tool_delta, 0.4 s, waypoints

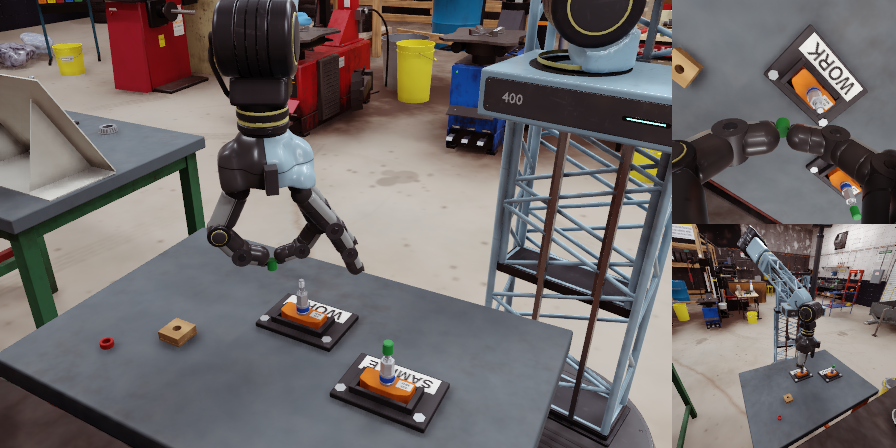R -88 388 657, -1 100 1, 98 1 21, 5, tips 0 -16 158, 30 108 170, 0 12 160, -30 102 173. Camera 1353, -1 46 89, 100 2 0

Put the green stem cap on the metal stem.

R505529497500499427495t500505497i500500499m500492496r500494503
